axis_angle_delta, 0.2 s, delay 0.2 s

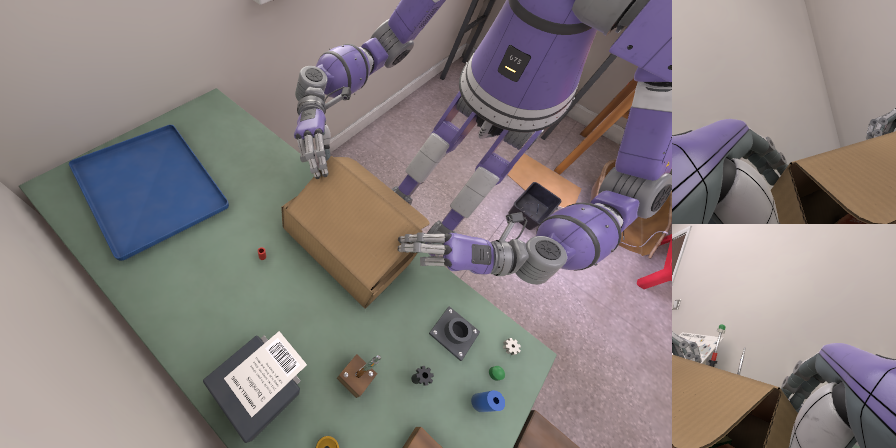R 454 -147 134, 31 70 -64, 68 30 67, 59, tips 16 9 125, 24 82 126, 7 84 125, -10 40 66. L 456 106 134, 30 -71 -63, -68 31 -67, 59, tips 16 -10 125, 24 -83 126, 7 -84 126, -10 -40 66. Base. Camera 818 166 686, -44 -30 -85, -70 71 11

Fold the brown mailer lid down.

right position: 0.3 -4.3 5.6; rotation: -0.82 0.54 -0.19 3.1; gripper: 6.6; thumb: -0.1 -0.3 0.0; index: 0.0 0.4 0.0; middle: 0.0 0.3 0.0; ring: 0.0 0.0 0.0
left position: 0.4 4.9 4.2; rotation: 0.16 -0.78 0.60 0.1; gripper: 6.5; thumb: -0.1 0.3 0.0; index: 0.0 -0.4 -0.1; middle: 0.0 -0.2 0.0; ring: 0.0 0.0 0.0
base: 0.0 0.0 0.0
